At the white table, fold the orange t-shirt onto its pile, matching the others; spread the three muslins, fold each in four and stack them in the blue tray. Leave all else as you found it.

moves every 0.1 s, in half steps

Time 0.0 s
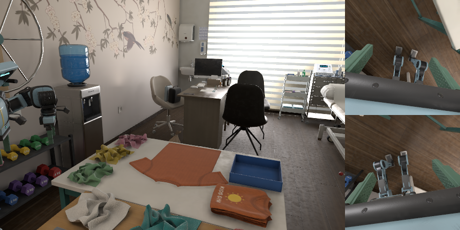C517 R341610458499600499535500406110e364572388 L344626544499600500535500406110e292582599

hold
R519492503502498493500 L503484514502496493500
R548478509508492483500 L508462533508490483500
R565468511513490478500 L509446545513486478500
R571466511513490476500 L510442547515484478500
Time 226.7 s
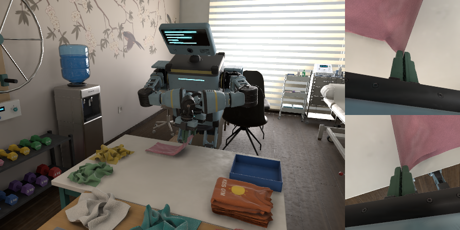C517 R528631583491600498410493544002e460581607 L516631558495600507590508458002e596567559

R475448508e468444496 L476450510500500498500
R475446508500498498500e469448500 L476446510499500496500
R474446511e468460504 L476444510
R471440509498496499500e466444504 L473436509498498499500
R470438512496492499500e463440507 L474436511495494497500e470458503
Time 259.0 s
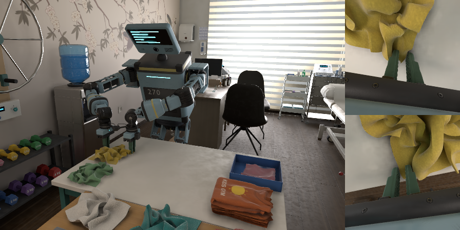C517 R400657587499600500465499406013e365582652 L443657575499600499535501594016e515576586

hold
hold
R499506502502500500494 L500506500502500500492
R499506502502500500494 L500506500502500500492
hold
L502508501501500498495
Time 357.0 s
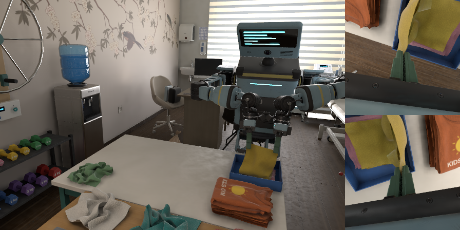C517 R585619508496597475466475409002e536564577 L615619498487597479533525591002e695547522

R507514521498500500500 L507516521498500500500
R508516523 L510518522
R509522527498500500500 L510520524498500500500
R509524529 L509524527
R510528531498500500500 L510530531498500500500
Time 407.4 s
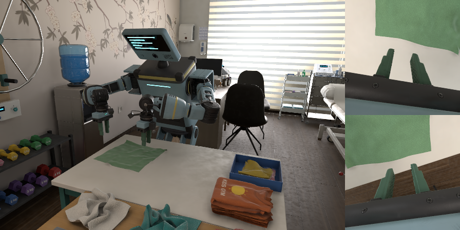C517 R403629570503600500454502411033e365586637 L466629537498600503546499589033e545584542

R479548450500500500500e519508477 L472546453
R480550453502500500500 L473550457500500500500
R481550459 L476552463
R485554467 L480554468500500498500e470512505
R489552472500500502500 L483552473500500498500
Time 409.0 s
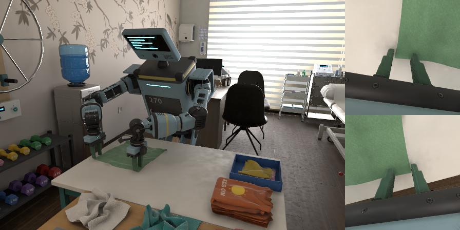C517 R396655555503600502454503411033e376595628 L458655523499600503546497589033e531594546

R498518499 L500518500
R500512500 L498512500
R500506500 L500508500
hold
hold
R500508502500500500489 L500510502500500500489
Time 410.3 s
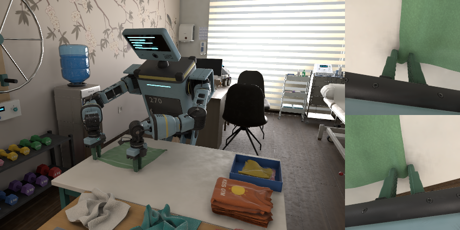C517 R396657555503600502454503411022e376596628 L458657524500600503546497589021e530595547

R500508502500500500490 L502510500500500500490
L502510500500500500490
L502510500
R498508500
hold
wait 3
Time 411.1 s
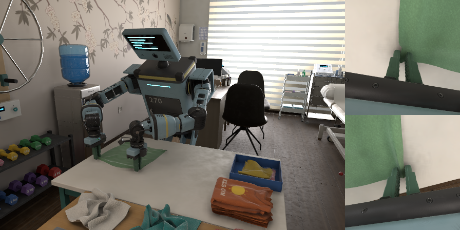C517 R396657555503600502454503411012e376596628 L458657524500600503546497589012e530595546

R498508500500500502494 L502510500500500500494
R498508500500500502494 L502508500500500500494
R498506500500500500495 L502508500500500500495
hold
hold
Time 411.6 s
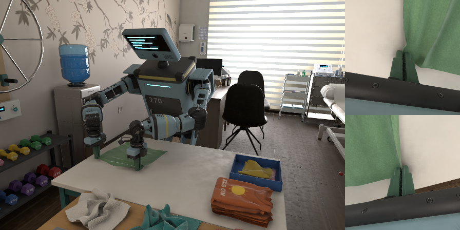C517 R396657555502600502454503411002e376596628 L458657524500600503546498589004e531595546

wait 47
R498504500 L502506500
R498502500 L502502500
R498496500 L502498500
R499490502 L502492501
R501480506 L503480505
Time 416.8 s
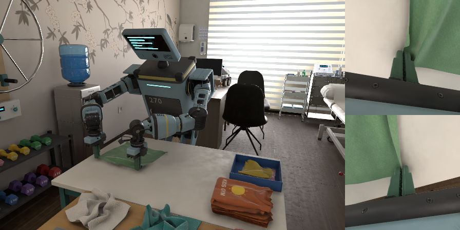C517 R396656556502600502454503411002e375596628 L458656525500600503546497589002e531595546

R504470509 L506470509
R507454513495500503500e481478513 L509456512493500504500
R508448516489500507500e472474521 L510448514487498505500
R507464513491500506500 L507464511
L501490504498500500500
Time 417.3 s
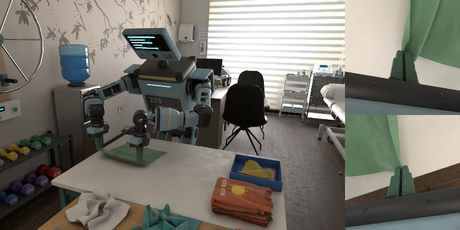C517 R398645559499600496454496411002e370591632 L460646528497600497545504589002e537591544

hold
hold
hold
hold
R500498500 L500498500
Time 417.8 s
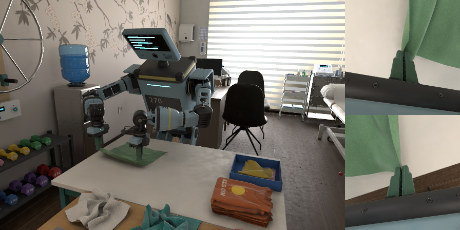C517 R398646559499600496454496411002e370591632 L460646527497600497545504589002e537591544

R498484499e509508504 L500484498498500500500e500502506
R497462497498500500500e520504507 L499464496e496500517
R498450499e527492508 L500450498498500500500e492490527
R500452500e529484507 L500452500e491484529
R500468502e531484509 L502468501e489486532
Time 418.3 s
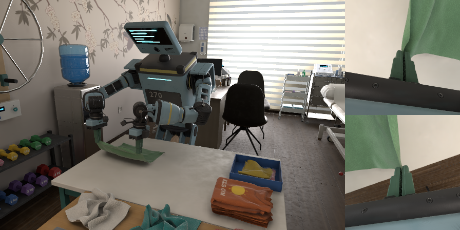C517 R398634558499600495454495411002e375590633 L459634527496600495545506589002e535589549

R501490504e531496509 L503490503502500500500e489500532
R501508504502502500500e522512505 L503508503504500499500e491514521
R501514504e508516500 Le494516508
Re500508498 L502502500500500498500
hold
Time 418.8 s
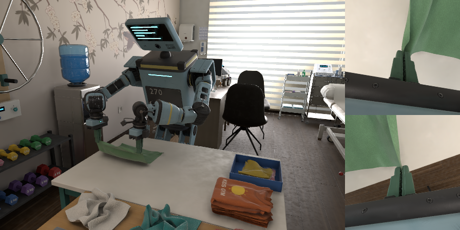C517 R398635559499600496454496412002e380591634 L460635527497600497546504589002e534590554

hold
hold
R500498502 L500498502498500500500
R506492515497500503500 L507490513496500501500
R514484530493500504500 L515484527493500504500
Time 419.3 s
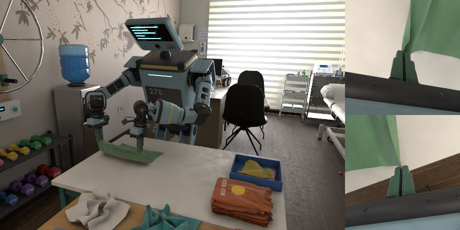C517 R399633561498600494454494412002e379591635 L461633529496600495546506589002e535590553

R519478543491498506500 L522478540489500505500
R525476549489498507500 L527476549487500505500
R527480557487500507500 L528480555485500506500
R527486559486502510500 L529488559485500506500
R529490559486500510500 L531490558485500506500
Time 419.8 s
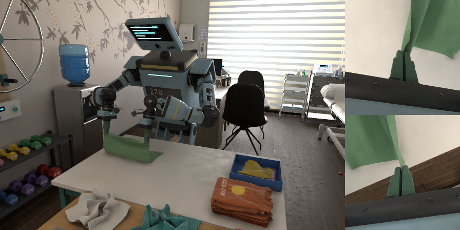C517 R406628575490598482455480413002e373594646 L468628544490598481545521587002e547594554

R529492557485500508500 L530494554487498505500
R522496548489500505500 L524498547489500505500
R518500539493500504500 L520498538491500504500
R510500522495500503500 L511498520
L503500505
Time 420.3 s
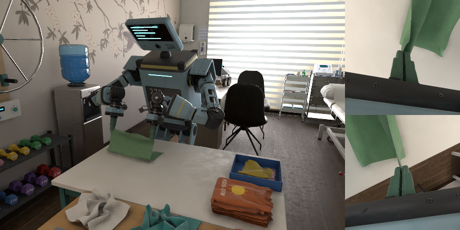C517 R412627586487595473457470415002e370597654 L473627554486595473543530585002e553597556

hold
hold
hold
hold
hold
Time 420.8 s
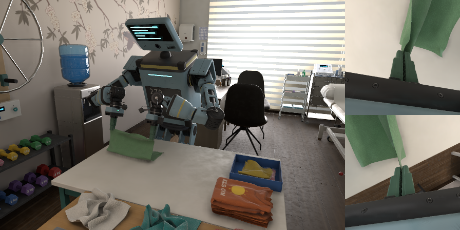C517 R412627585487595473457470415002e370597654 L473627554486596474544530585002e553597556

hold
hold
hold
hold
R504508507499500502500 L506508507496500501500
R508518516495500503500 L510518514493500504500
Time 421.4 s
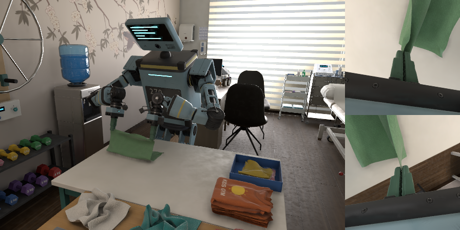C517 R412629586486595472457469415002e370598655 L473629555485595472543531584002e554597557

R512524522493502504500 L514526521491500504500
R514528523491502504500 L515530525491500504500
R513534526489500507500 L517534525489500505500
R513540528487500507500 L515538525489500505500
R515542527487500507500 L515542527487500505500
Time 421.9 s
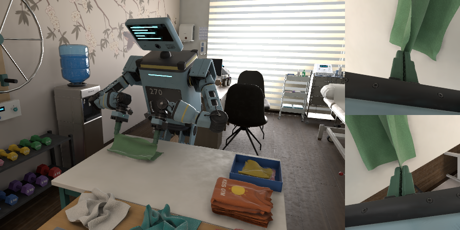C517 R416638593481591463459458419002e370603662 L477638561481591463542542581002e560603561

R513544528487500507500 L515544527487500505500
R513544526487500507500 L515544525487500507500
R512544524487502507500 L514544521487498507500
R509542520489500507500 L513542519489500505500
R509538518491500504500 L511538518491500504500
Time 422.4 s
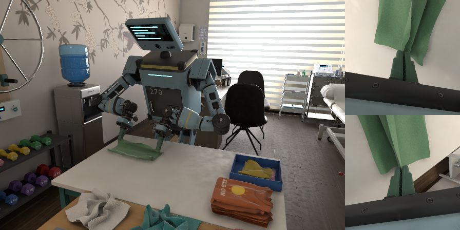C517 R419649600476585453462447424002e372609671 L481649568475585453539553575002e566609567

R506532515493500504500 L507534513491500504500
R505528511495500503500 L504528509492500502500e507506511
R501516506497500503500 L503516505496500501500e503500503
hold
hold
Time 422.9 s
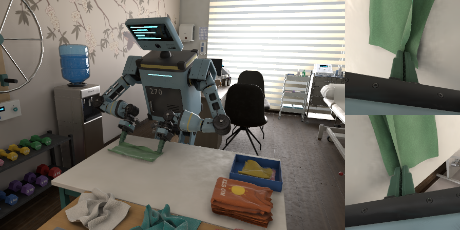C517 R420654602474583450463443426002e374611675 L482654570474582450538557573002e568611570

hold
R500498500 L503496503
R500498502 L506492509
R501498506 L510494514
R502500508 L510498516
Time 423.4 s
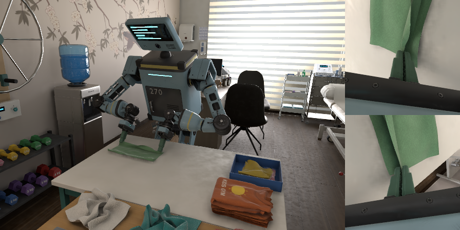C517 R421654602474583450463444426002e374611676 L483653572474582450538557573002e568611570

R501502506 L508504515
R501502504 L507506511
R500502502 L504504507
hold
hold
hold
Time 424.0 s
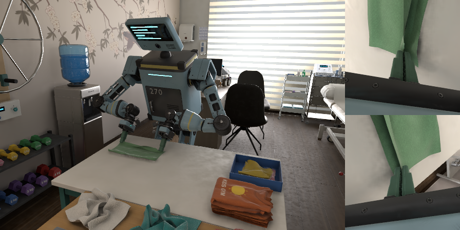C517 R421654603474583450463444426002e374611676 L484654574474582450538557573002e569612572

R500496500 L500490500
R500492498 L500478500
R497490497 L498470500
R497490497 L499466502
R497488497 L499468504
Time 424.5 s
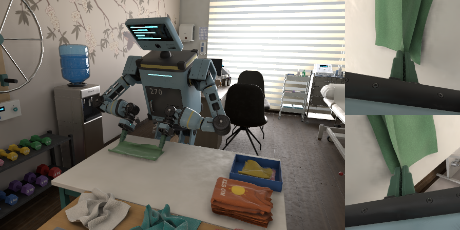C517 R421652603474583450463444426002e373611675 L484648575474582450538557573002e568611570

R499490496 L501476506
L501486504
hold
R498500500
hold
hold
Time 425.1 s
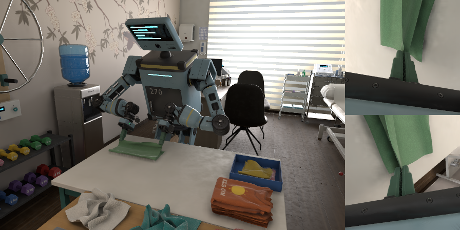C517 R420651602474583450463444426002e373610675 L484644576474582450538557573002e567611570

hold
L500502502
R500502502 L504506509
R501504504 L508512516
R503506505 L509518518
R503508505 L508524516
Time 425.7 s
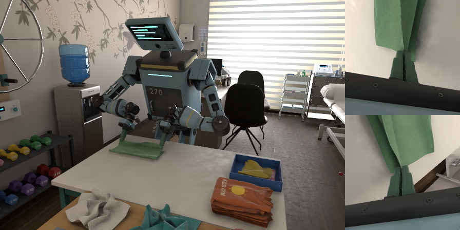C517 R421652603474583450463444426002e373611675 L485647579474582449538557573002e567612571

R501508504 L507526511
R500508502 L506522507
L503514503
hold
hold
hold
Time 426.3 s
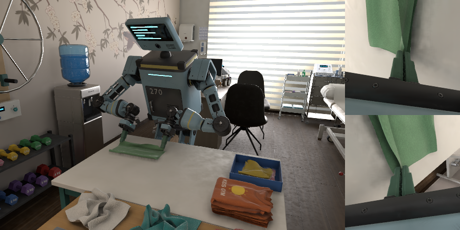C517 R421653603474583450463444426002e374611676 L486651580474582449538557573002e569614573

R504496507500500500522 L504500507500500500518
R505494513 L507500513
L505502511
hold
R500500500
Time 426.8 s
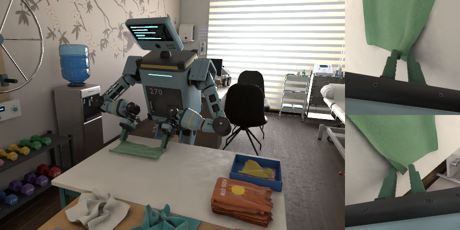C517 R422652605474583450463444426024e374611677 L487652582474582450538557573020e569614574

hold
hold
hold
R506500507505500497500 L504504507509500496500e494496493
R510502516513500493500e498496492 L508508516516500492500
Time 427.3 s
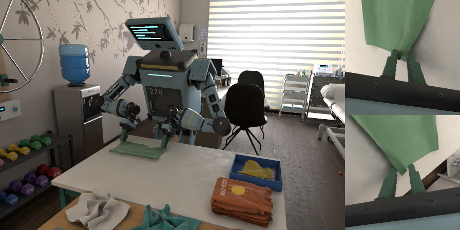C517 R422652606475584451462445425024e374611677 L487652583475584452538554575020e569614574

R511504520516500492500e496494491 L511508520520500489500
R509504520518500491500 L511506520522500488500
R511504518518500489500 L509506518524500488500
R508500515520500489500 L508502516526500487500
R504494509520500491500 L505496511525500485500
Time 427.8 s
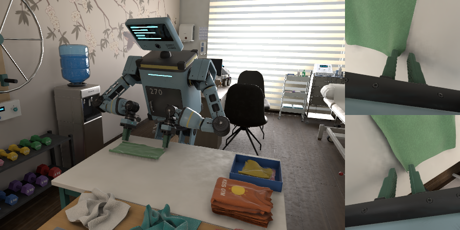C517 R425653611483593466458462418024e373610674 L490654588485594471543533584020e568614573

R503486505518500491500 L503486505523500486500
R503472505518500489500 L500470502524500488500
R503458505518500489500 L500456500522500490500e478476470
R502452501516498490500 L499450496517500494500e480462460
R501454496512498491500e486472468 L497450488509500496500e483454459
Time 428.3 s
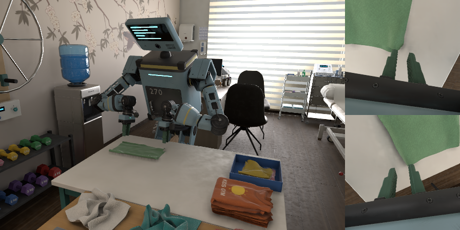C517 R426644612491598482456480413024e372608668 L490645588494599490546511588020e563608566

R499452488509500494500e480460462 L495450479506500499500e489444455
R498452482509500494500e479454458 L492450469506500500500e496432451
R498452474508500492500e479446456 L490452459506500500500e501426454
R497450470508498492500e479438456 L490452451506500500500e503436464
R494450468507498494500e481434457 L489452447e505452478
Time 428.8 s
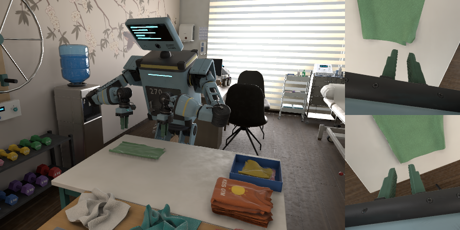C517 R425631606498599490455490411024e367594657 L488631579495600496546506589020e562591555

R496454466507500494500e489446464 L489452447504500501500
R496454466507500494500e496460468 L489454447504500501500
R497460470505500495500e498466474 L490462451504500501500
R497474480e498478484 L495476470
Re499492496
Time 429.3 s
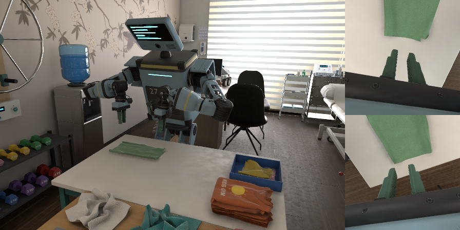C517 R424620598502600495454496411024e365583649 L485620566494600500545503589020e562584552

L500500500
hold
hold
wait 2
R498502500
hold
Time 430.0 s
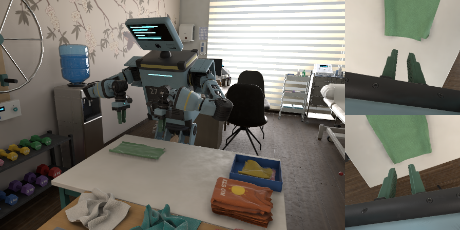C517 R424620598502600495454496411024e365583649 L485620566494600499545504589020e562583552

hold
hold
R507512504502498500500 L501512514500500498509
R513526511502494500500 L502526532501498498500
R517536516500492500500 L501536543
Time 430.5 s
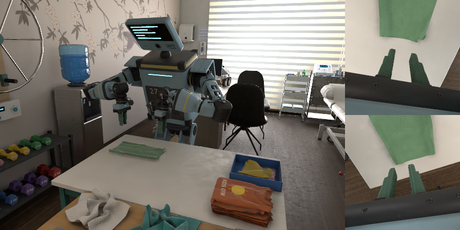C517 R425624600503600496457497410024e366584649 L486624571495600500545503589029e561585552

R517542518500492502500 L502542547501498498500
R519550518500490502500 L502550547501498498500
R520554515500488502500 L501556543501498498500
R518558514500490502500 L501558537501498498500
R515558511500490502500 L500558531501498498500
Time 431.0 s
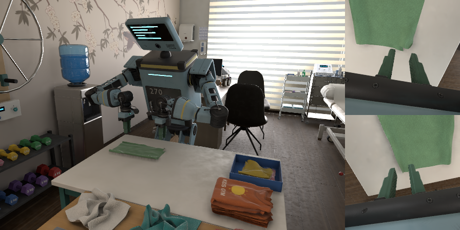C517 R430639604501600497466497406024e368591651 L486639582497600501543500590029e559594556

R514556507500490502500 L500558525500496498500
R512554505500490502500 L501554518
R509546504500492502500 L500546515
R507536502500494502500 L500536508500498498500
R504522501 L501522504
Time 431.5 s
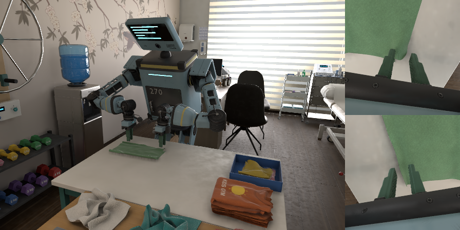C517 R433651606500600497473497404024e371597652 L486651587499600500541500591029e559601560

L500508502500500500500
hold
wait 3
R500498500
hold
hold
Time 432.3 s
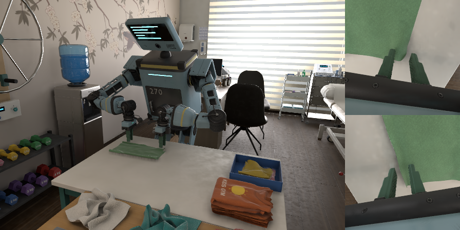C517 R433651606500600497473497404024e371597652 L486651587499600500541500591029e559602560

hold
R500508500 L500508498498500500500
R500518498 L498518499
R500524498 L498522500498500500500
R499522496498500500500 L498522500
R500518498 L500520498498500500500
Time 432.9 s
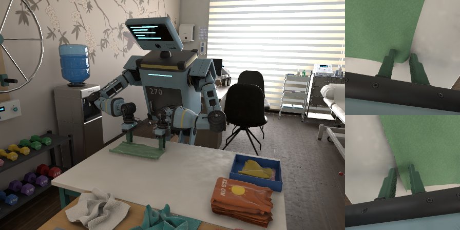C517 R433656605500600497473497404024e372599653 L486656587498600499541502591029e559603561

R500514500 L500514498
R500508500 L500508500
hold
hold
R500504498500500500490 L500508498500500500489
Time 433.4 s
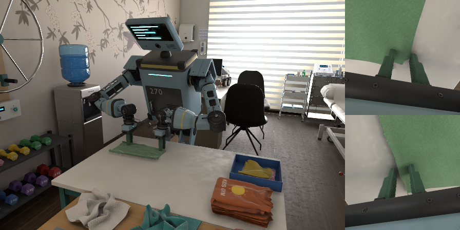C517 R433657605500600496473496404024e372600654 L485657586498600498541502591029e559603562

hold
R500506498 L499506496
R500506498502500500497
R498506500502500500493
hold
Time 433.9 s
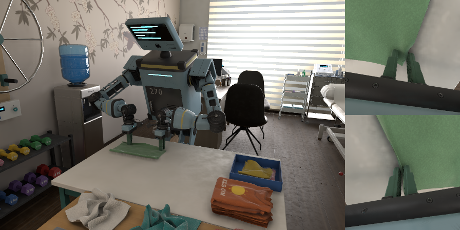C517 R433657605499600496473496404007e373600653 L485657586498600498541502591019e559603562

R499506502500500500507
hold
hold
hold
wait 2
R498504499502500500493 L499506496500500500491
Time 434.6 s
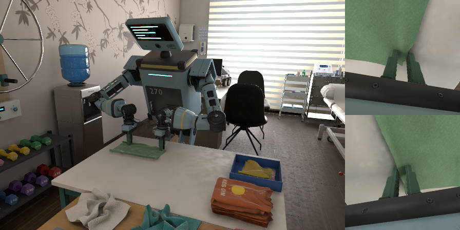C517 R433657605499600496474496404014e372600653 L485657586498600498541502591019e559603562

R497504497502500500493 L499506496500500500491
L500504498500500500495
hold
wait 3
R500502500 L500502500
R500498500 L500500500
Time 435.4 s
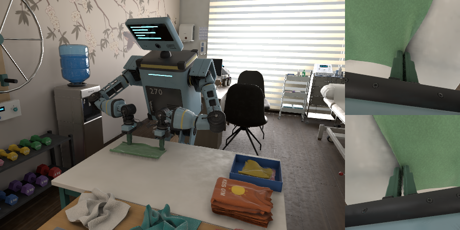C517 R433657605499600497474497404005e373600653 L485657586498600498541503591003e559603562

R498494499 L500494500
R497488497500502500495 L500488498
R497478495 L499478494
R496466493 L496468493
R495452487498502500500 L495454487497498503500
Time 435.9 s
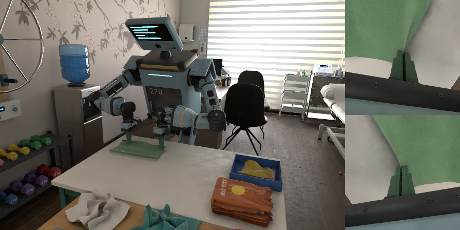C517 R432652604499600497473497404002e372598652 L485652585498600498541503591003e558602560

R493446481495506503500e493474481 L493450481493498504500
R497466486e496482484 L495468487
Re499494494
R500500500
L500500500
hold
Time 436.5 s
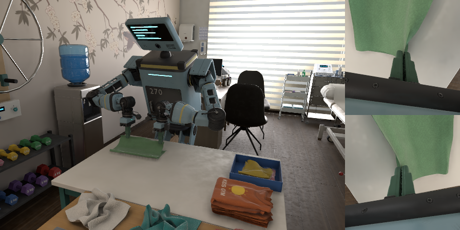C517 R431645601498600494470494405002e371594649 L484645582496600495540506591003e557599558

hold
R500490492498502500500 L499490490498498500500
R498478484 L497478480
R496470476498502500500 L495470470498496500500
R495470470496504501500 L495470464496494499500
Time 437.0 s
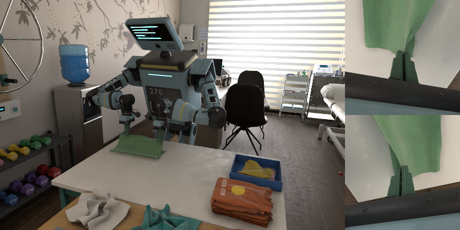C517 R430640597497600493469492405002e371592647 L483640577496600493538508592003e557597557

R493466465496504501500 L492466459496494499500
R490466459496504501500 L489466455496496501500
R484464452498502500500 L485464450498498500500
R482464447502500500500 L482464445e487468483
R479468441 L477468442502500500500
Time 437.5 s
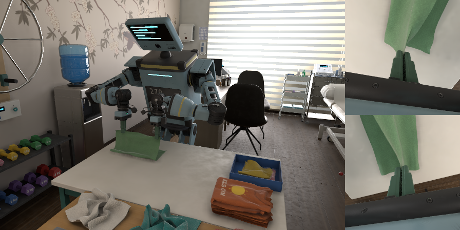C517 R427630584497600492467491406002e373587640 L479630563497600491536510593003e555590553

R477478442502500500500 L477476442
R478488444502500500500 L478486444504500499500
R481496447504500499500 L481498449503500497500
R481502451503500497500 L482504453504500499500
R485506456503500497500 L483506457504500499500
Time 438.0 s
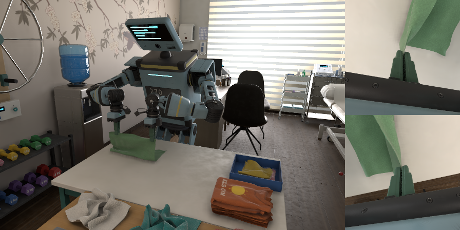C517 R421628569498600495467495406002e377583633 L474629549498600495536505593003e551586551

R487508464 L486508462504500499500
R490510469502500500500 L488508470
R494506483 L494504483500500500500
hold
L500500500
